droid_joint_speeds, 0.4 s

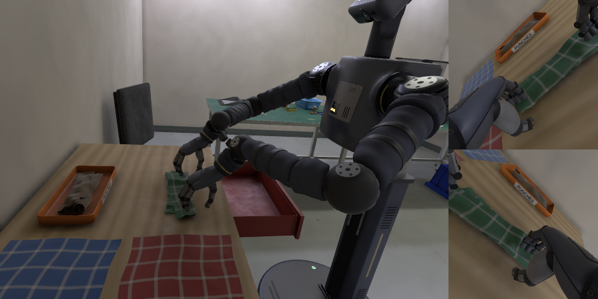R joints 52 37 -69 98 29 -66 55, 586 -134 833, 3 0 -100, 99 13 3, 43, tips 15 18 124, 21 76 125, 4 75 125, -12 76 122, -28 78 109. L joints 61 32 -83 99 28 -70 71, 569 79 833, 3 0 -100, -100 8 -3, 41, tips 15 -19 124, 21 -75 125, 4 -76 125, -12 -76 122, -28 -78 109. Torso joints 698. Base. Camera 650 769 1279, -19 -91 -36, -98 17 9

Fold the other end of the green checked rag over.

[-0.05, -0.02, -0.02, -0.06, -0.06, 0.07, 0.01, 0.57, -0.003, 0.000, 0.000, 0.001, -0.001, 0.000, 0.000, 0.000, 0.000, 0.000, 0.000, 0.000, 0.000, 0.000, 0.000, -0.06, -0.02, -0.02, -0.07, -0.07, 0.07, 0.02, 0.56, 0.000, 0.000, 0.000, 0.000, 0.000, 0.000, 0.000, 0.000, 0.000, 0.000, 0.000, 0.000, 0.000, 0.000, 0.000, 0.001, 0.000, 0.000, 0.000]
